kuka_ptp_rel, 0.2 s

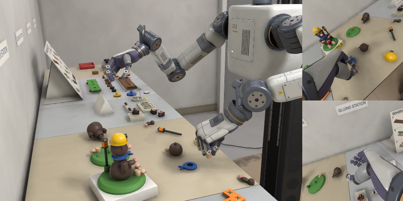R joints 37 33 -29 120 26 -76 92, 605 -122 190, 39 66 -64, 87 -50 0, 40, tips 15 19 124, 21 74 125, 4 75 125, -12 75 122, -27 77 109. L joints 59 91 -81 120 83 -32 18, 436 335 47, -7 -24 -97, -96 28 0, 2, tips 15 -33 125, 16 -56 126, 7 -44 66, -10 -40 59, -22 -40 53. Torso joints 623. Base. Camera 811 1065 470, -26 -91 -31, -96 29 -4

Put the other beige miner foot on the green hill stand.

R: GRIP(40.2)
L: PTP_REL {A1 0.07, A2 0.18, A3 0.16, A4 0.17, A5 0.18, A6 -0.17, A7 -0.05}
L: GRIP(0.0)
